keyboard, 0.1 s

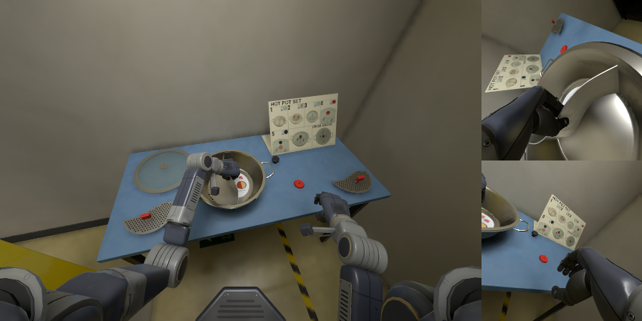R 271 548 278, 7 94 34, 18 -34 92, 30, tips 15 24 125, 21 70 125, 4 69 125, -12 70 122, -28 72 109. L -49 626 471, -11 94 31, -95 -1 -31, 0, tips 16 -41 124, 21 -55 126, 5 -51 125, -13 -47 121, -27 -50 109. Base. Head 0 47. Camera 1490, 0 73 68, 100 0 0

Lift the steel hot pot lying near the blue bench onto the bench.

R> x1 L> f6
